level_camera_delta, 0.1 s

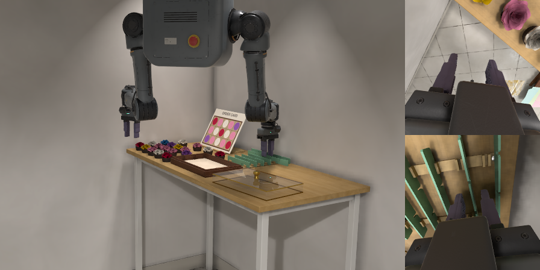R 316 480 2369, 1 100 0, 83 0 55, 29. L -343 412 2456, 0 100 0, 84 0 -55, 50. Base. Camera 1299, 0 16 99, 100 -1 0

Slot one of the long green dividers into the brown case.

R500511500500500500489 L500500500 B500500500
